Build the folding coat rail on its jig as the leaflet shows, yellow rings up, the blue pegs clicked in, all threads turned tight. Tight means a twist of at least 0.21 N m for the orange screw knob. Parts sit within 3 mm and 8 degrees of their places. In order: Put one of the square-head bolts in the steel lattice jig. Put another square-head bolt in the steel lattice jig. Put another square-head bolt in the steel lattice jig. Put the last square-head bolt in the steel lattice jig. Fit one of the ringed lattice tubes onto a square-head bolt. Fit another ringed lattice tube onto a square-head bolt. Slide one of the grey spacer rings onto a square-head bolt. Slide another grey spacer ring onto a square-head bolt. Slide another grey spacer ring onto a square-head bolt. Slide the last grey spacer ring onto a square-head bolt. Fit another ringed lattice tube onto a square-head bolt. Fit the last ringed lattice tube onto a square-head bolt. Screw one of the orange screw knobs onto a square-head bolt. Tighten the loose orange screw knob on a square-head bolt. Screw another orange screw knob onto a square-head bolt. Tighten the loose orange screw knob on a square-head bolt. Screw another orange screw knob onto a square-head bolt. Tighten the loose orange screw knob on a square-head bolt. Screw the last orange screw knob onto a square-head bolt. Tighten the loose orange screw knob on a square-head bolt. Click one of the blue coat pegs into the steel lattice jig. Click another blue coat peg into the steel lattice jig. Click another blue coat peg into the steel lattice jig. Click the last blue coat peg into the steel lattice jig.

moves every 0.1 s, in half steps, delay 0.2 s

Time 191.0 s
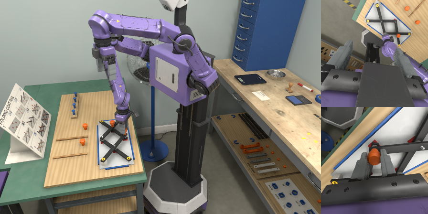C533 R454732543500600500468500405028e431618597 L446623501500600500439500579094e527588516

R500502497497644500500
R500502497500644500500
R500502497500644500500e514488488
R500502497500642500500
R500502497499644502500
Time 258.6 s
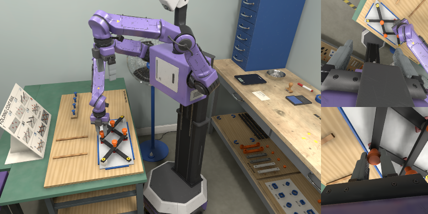C533 R423732536500600500600500495028e428623599 L446623501500600500439500579094e527588516

R500498500500402500500
R500498500500368500500
R500500500500358500500
R500500500500358500500
R500500500500358500500e494510505
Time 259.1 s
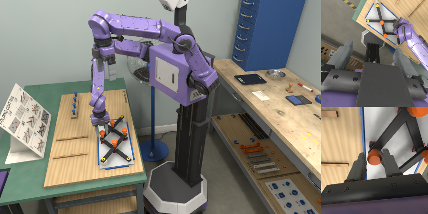C533 R424732536500600500586500552039e426624601 L446624501500600500439500579094e527588516

R500498500499358502500
R500498500499356502500
R500500500500356500500
R500500500500356500500
R500500500500358500500
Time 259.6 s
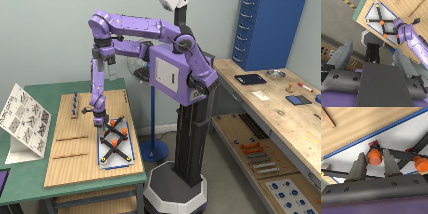C533 R423732536500600500491500600039e424627603 L446624501500600500439500579094e527588516

R500500500500358500500e499502502
R500500500500358500500
R500500500499356502500
R500500500499356502500
R500500500500356500500
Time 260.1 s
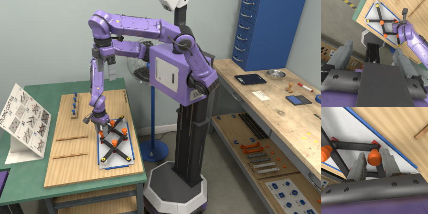C533 R423732536500600500407500536039e423628604 L446624501500600500439500579094e527588516

R500500500502358501500
R500500500500358500500
R500500500500358500500
R500500500500356500500e500500500
R500500500500356500500
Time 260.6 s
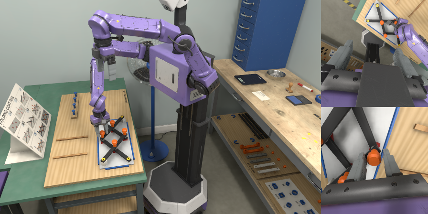C533 R423732536500600500426500432039e422630605 L446624501500600500439500579094e527588516

R500500500500356500500
R500500500500358500500
R500500500500358500500
R500498500500358500500
R500500500502366501500
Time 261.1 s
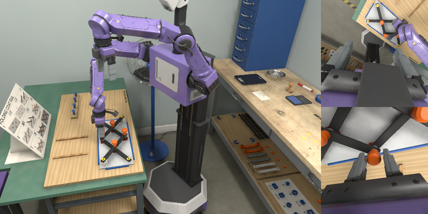C533 R423732536500600500529500404039e422631606 L446624501500600500439500579094e527588516

R500500500502406501500
R502500501500462500461
R502500501500536500500e502494497
R500500500500596500500
R500502500500630500500
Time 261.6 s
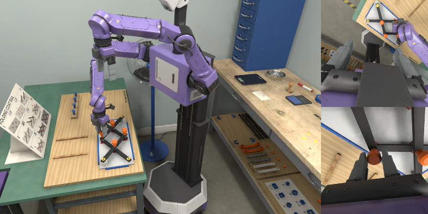C533 R423732536500600500585500447028e421632606 L446624501500600500439500579094e527588516

R500502500500642500500
R502502501500644500500
R502502501500644500500e504494495
R502502501500642500500
R503502500501642498500
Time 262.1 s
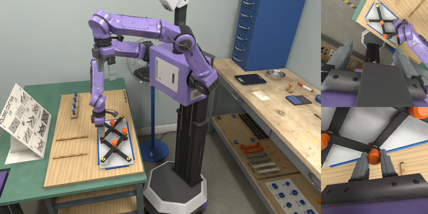C533 R423732536500600499500499400028e422631606 L446623501500600500439500579094e527588516

R503502500501644498500
R503502500501644498500
R503502500498644499500e504494495
R503502500498642499500
R503502500498642499500
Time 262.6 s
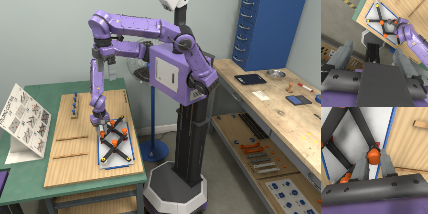C533 R423732536499600500410499455028e422630605 L446623501500600500439500579094e527588516

R501502498500642497500
R501502498500644497500
R501502498500644497500e505494494
R501502498498644499500
R501502498498644499500
